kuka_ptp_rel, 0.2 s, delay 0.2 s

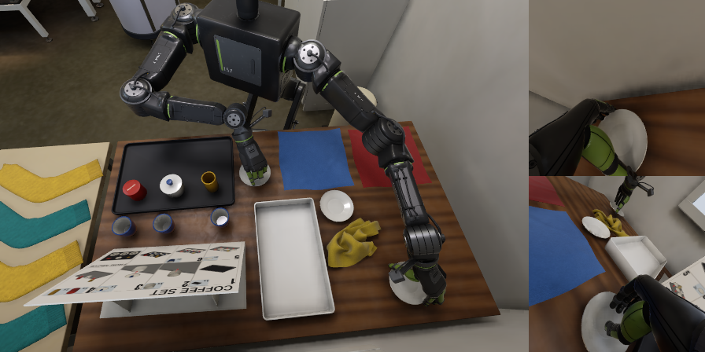R joints 82 1 -95 108 -131 66 -119, 332 178 40, 0 0 -100, 57 82 0, 20, tips 15 21 124, 21 57 126, 4 56 126, -13 57 122, -28 90 109. L joints 60 65 -48 44 46 -63 44, 486 738 40, -1 0 -100, -43 -90 0, 96, tips 15 16 121, 21 -108 123, 4 -106 125, -13 -103 122, -28 -100 105. Torso joints 320. Base. Camera 690 359 802, -41 -18 -90, -42 91 1

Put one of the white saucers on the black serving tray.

R: GRIP(6.6)
R: SET_thumb({thumb_x 0.5, thumb_y 6.3, thumb_z -0.5})
R: SET_index({index_x -0.5, index_y -2.6, index_z -1.3})
R: SET_middle({middle_x 0.0, middle_y -1.2, middle_z -0.9})
R: SET_little({little_x 0.3, little_y -2.1, little_z 0.0})
L: GRIP(92.9)
